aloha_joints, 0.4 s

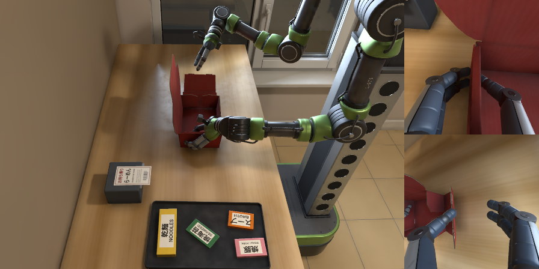R joints 32 -1 105 68 -103 73, 496 -281 108, 45 32 -84, -3 -93 -37, 56, tips 0 -37 145, 12 36 146, -12 36 147. L joints -5 -11 100 52 -53 54, 547 116 31, 75 -4 -66, -6 -100 0, 5, tips 0 13 144, 12 -9 145, -12 -8 145. Torso joints 659. Base. Camera 568 947 928, -6 -69 -72, -100 5 3
[-0.081, -0.199, 1.744, 0.904, -0.923, 0.934, 0.04, 0.000, 0.013, 0.144, 0.012, -0.009, 0.145, -0.012, -0.008, 0.145, 0.559, -0.025, 1.831, 1.195, -1.800, 1.276, 0.44, 0.000, -0.037, 0.145, 0.012, 0.036, 0.146, -0.012, 0.036, 0.147, 0.659, 0.000, 0.000, 0.000]

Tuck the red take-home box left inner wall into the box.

[-0.087, -0.205, 1.714, 0.932, -0.874, 0.884, 0.00, 0.000, 0.004, 0.141, 0.012, -0.004, 0.143, -0.012, -0.003, 0.143, 0.604, 0.005, 1.590, 1.338, -1.791, 1.166, 0.44, 0.000, -0.037, 0.145, 0.012, 0.036, 0.146, -0.012, 0.036, 0.147, 0.658, 0.000, 0.000, 0.000]
